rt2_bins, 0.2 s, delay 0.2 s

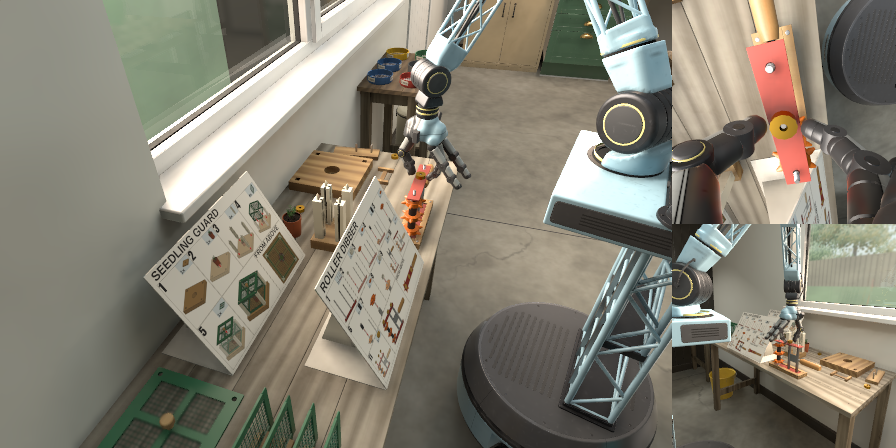R 536 60 189, 0 0 -100, -100 4 0, 35, tips 0 -30 176, 30 125 157, 0 28 178, -30 122 159. Camera 125 1133 877, 44 -66 -61, -84 -54 -3

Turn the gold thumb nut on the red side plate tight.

0 128 128 128 128 128 160 212 128 127 128 128 127 129 128 129 127 128 127 128
